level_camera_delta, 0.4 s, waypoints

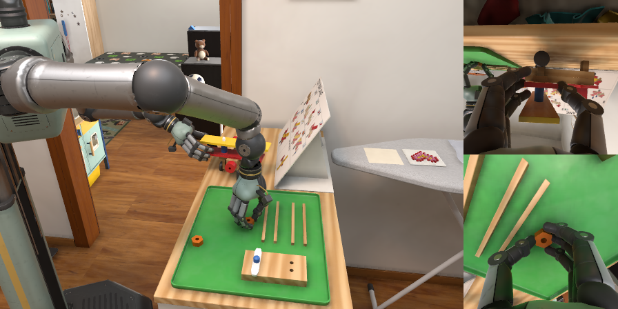R 43 637 809, 0 100 -1, -84 0 -54, 22, tips 0 -16 143, 23 13 144, 0 24 147, -23 12 144. L -87 581 1130, 82 51 -26, 30 0 95, 51, tips 0 36 145, 23 -24 147, 0 -33 147, -23 -24 147. Base. Camera 659, -1 47 88, 100 1 0

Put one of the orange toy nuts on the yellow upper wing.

R500490500500500500485t500517493i500494498m500478493r500494498 L500500500500500500482t500475493i500512496m500521495r500512496 B500500500
